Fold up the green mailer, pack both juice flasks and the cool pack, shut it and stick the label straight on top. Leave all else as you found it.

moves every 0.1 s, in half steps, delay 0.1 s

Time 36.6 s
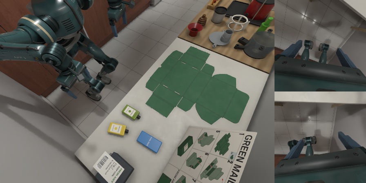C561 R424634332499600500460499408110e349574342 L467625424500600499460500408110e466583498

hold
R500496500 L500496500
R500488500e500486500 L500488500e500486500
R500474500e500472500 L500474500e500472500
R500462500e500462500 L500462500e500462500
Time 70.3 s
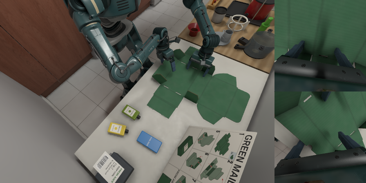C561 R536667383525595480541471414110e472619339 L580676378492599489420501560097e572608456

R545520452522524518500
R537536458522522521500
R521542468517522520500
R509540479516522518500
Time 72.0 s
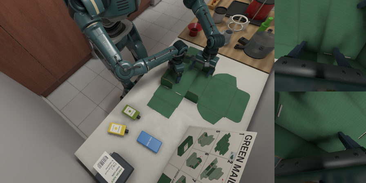C561 R544678374500600498520498402110e477621344 L584672375496600494420500560089e570603448

L550498515505498497500
L525510526
L506512524
L493506515
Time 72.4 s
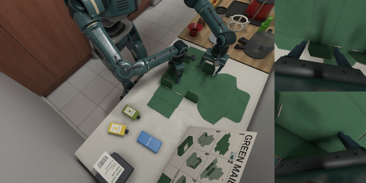C561 R544678374500600498520498402110e477621344 L595668376500600499419501559089e570600446

L485500511e513496519
L487496510
L487492510503500503500
L484490510
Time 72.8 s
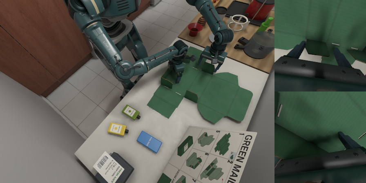C561 R544678374500600498520498402110e477620344 L594667379501600498419502559091e573600451

L480484512503500505500
L476480516505500507500
L472480521506500508500
L464482525506500508500
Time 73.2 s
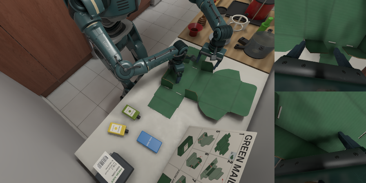C561 R544678374500600498521498402109e477620344 L591662381500600499419501559091e575598454

L459490528506500508500
L456496531
L455506533
L455514533
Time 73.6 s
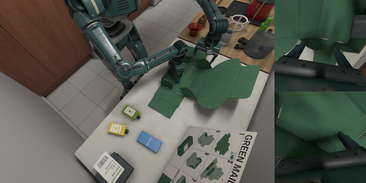C561 R544678374500600498521498402109e477620344 L583657386499600501419499559090e577598460

L458524532
R501520498 L463530529
R501500498 L474532522502500504500
R498474499e499486486 L484532513500500500500
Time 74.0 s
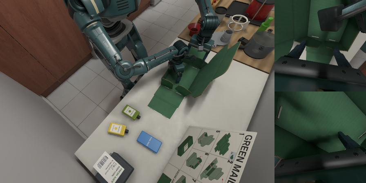C561 R544678374500600498521498402109e477620344 L575657392500600500419499559088e578599466

R498434499 L492530509
R499406502
R495402506
R492414506
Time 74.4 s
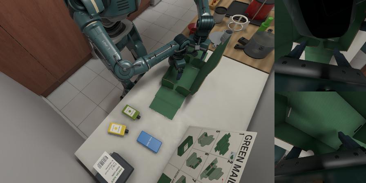C561 R543666374500600499520499402110e477616340 L573657393502600498419502559088e579600468

R495448503
R500484500
R501500498
hold
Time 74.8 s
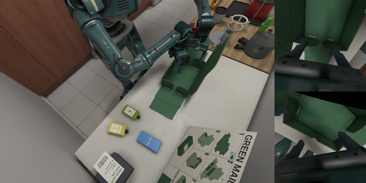C561 R542653375500600500520500402110e479612339 L573657393501600499419502559088e579600468

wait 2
R503504500
R504506498
hold
R503502500
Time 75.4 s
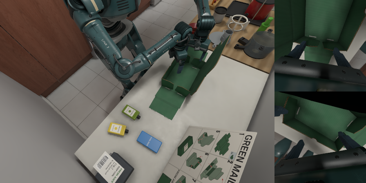C561 R542654375500600500520500402110e479612339 L573657393501600499419502559088e579600468

hold
hold
R494502476500506500460 L497530503503500503484
R484502453500512500460 L496532502
R473502429500520500460 L496532502
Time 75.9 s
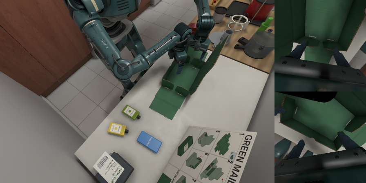C561 R542654373500600500519500402106e478612338 L573658393501600498419502559085e578600468

R468500411500524500460
R464500400502526501460
R465500398502528501460
R465502398500528500460
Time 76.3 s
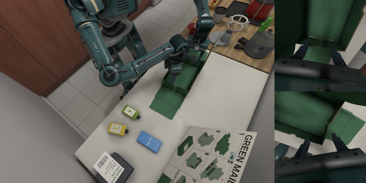C561 R534653355500600500501500400070e466612330 L573658393501600499419502559070e578600468

R464504400500528500460
R461510400500528500460e442482473
R460518402500526500460
R460520402502528501466
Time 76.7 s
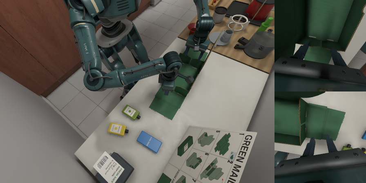C561 R524654330501600500477500403030e452609324 L573658393502600499419502559070e578601468

R460526404502528501500
R463542413500530500500
R471562429500532500500
R485578459499528502500
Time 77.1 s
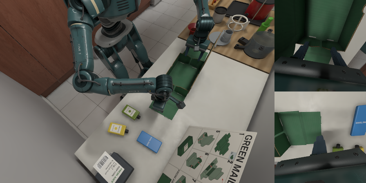C561 R515662310500600501456501410000e442607321 L573658393502600499419502559070e578601468

R497584485499522502500
R503568500500512500500
R503546500500506500500
R503524500
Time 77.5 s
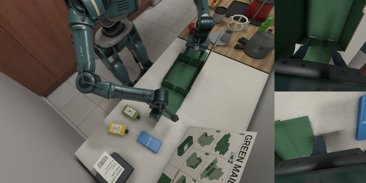C561 R513677307500600500444500417000e442613324 L573658393501600499419502559070e578601468

hold
hold
R501506511
R501504521 L499524502
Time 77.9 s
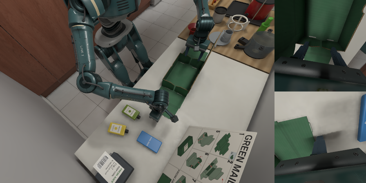C561 R514678307500600500444500417000e443613325 L573658393501600499419502559070e578601468

R504504524
R507502516
R505498509
R506492508504500498500
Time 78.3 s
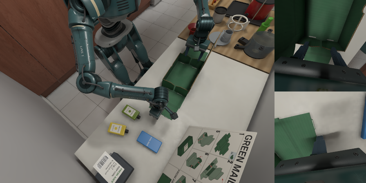C561 R514678310499600499443499418000e442614325 L573658393501600499419502559070e578601468

R508484509516500490500
R510478510527498483500
R514472514532498477500
R517468520533498476500
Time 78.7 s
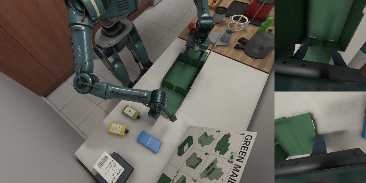C561 R514675310505599509443510418000e439613324 L573658393501600499419502559070e578601468

R521470528535498477500
R526476535535498477500
R529482540529498480500e499506504
R529486540521498487500
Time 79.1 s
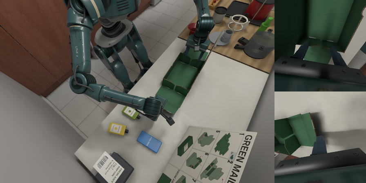C561 R517668315524591534448541425000e436613324 L573658393502600499419502559071e578601468

R526480535505500497500
R524466533489500507500
R525450536479498513500
R528442539473498520500
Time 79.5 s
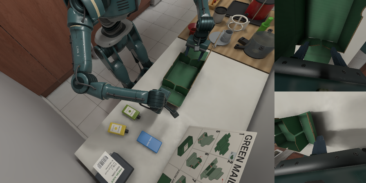C561 R522662322523591533448541425000e437613324 L573658393501600499419501559070e578601468

R534440549469500521500
R542446559469500521500
R549458569468500523500
R549470569469500521500
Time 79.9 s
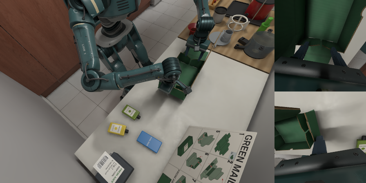C561 R530649334508599512444514418000e450609323 L573658393501600499419501559070e578601468

R533486545480500512500
hold
R503502500
hold
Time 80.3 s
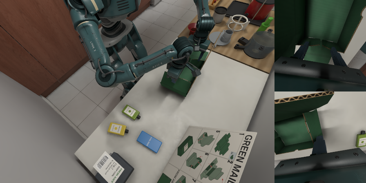C561 R535646341500600499444500417000e464607327 L573658393501600499419501559070e578601468

hold
hold
R506504505502500501540
R511506512500500500540
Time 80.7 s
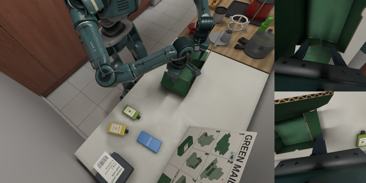C561 R535646342501600500444500417000e464607327 L573658393501600499419501559070e578601468

R514508514497500497540
R515512513495500493540
R517516511492500488540
R519520511490500484540
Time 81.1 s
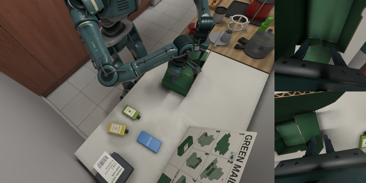C561 R538648345504600497444500417030e466608328 L573658393501600499419501559070e578601468

R522526508488500480538
R523530506485500477500
R520538504485500477500
R520544501485500477500
